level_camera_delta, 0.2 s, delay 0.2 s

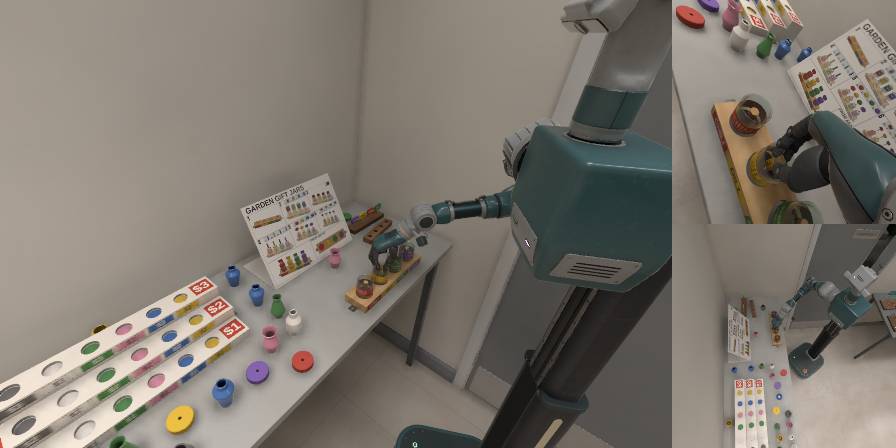R 175 686 849, -3 100 1, -100 -3 3, 6, tips 14 36 124, 24 55 125, 6 58 125, -10 43 56, -22 42 51. Base. Camera 780, 2 53 85, 100 -3 0

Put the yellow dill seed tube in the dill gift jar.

R500488500500500500505t500497500i500504500m500504500r500500500l500500500 B500500500
